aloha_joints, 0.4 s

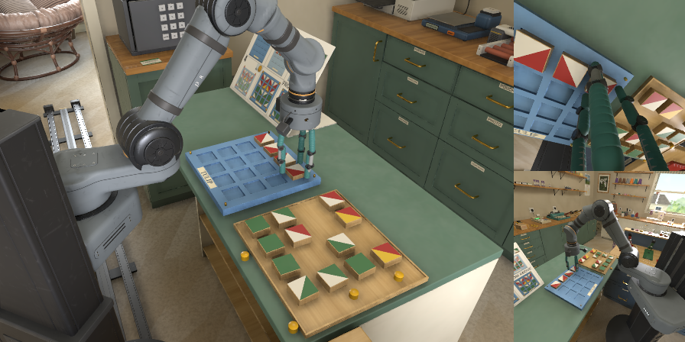R joints 51 -15 32 102 -14 54 -83, 459 -345 42, 0 0 -100, 53 -85 0, 61. Torso joints 732. Base. Camera -411 -568 671, 76 29 -58, 36 -93 0
[0.894, -0.254, 0.559, 1.781, -0.244, 0.935, -1.448, 0.48, 0.732, 0.000, 0.000, 0.000]

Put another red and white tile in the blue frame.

[0.919, -0.239, 0.471, 1.813, -0.262, 0.996, -1.453, 0.48, 0.732, 0.000, 0.000, 0.000]
